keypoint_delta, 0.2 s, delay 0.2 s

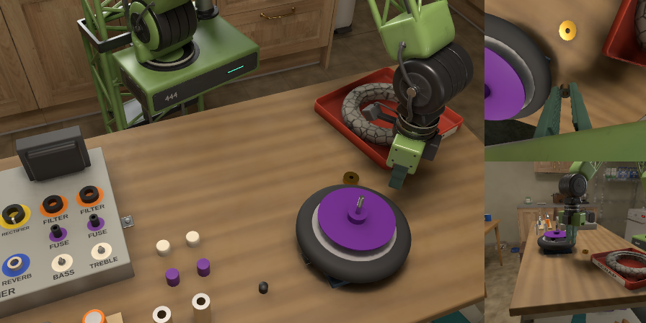R 288 698 603, 0 100 0, 45 0 89, 17. Base. Camera 769, 0 73 68, 100 0 0

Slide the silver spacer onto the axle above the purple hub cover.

R449432449515499514486499488 B500500500
